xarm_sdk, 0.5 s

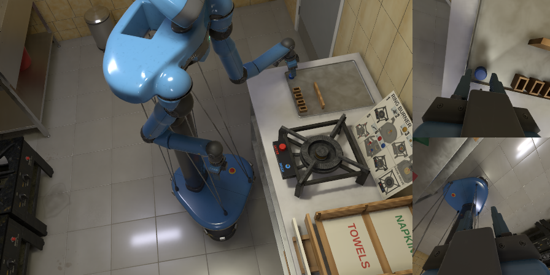R 195 -217 109, 0 0 -100, 0 -100 0, 44. L 344 556 54, 15 10 -98, 56 -83 0, 43. Base. Camera 633 -944 1716, -30 47 -83, 92 37 -12
right.set_servo_cartesian([195.1, -216.7, 108.8, -180.0, 0.0, 0.2])
right.set_gripper_position(401)
left.set_servo_cartesian([344.4, 555.8, 53.6, -179.9, -10.1, 33.8])
left.set_gripper_position(390)
base.move(0.0, 0.0, 0.0)

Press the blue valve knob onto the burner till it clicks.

right.set_servo_cartesian([194.9, -216.9, 108.7, -180.0, 0.0, 0.2])
left.set_servo_cartesian([343.3, 554.9, 24.3, -179.9, -10.1, 34.0])
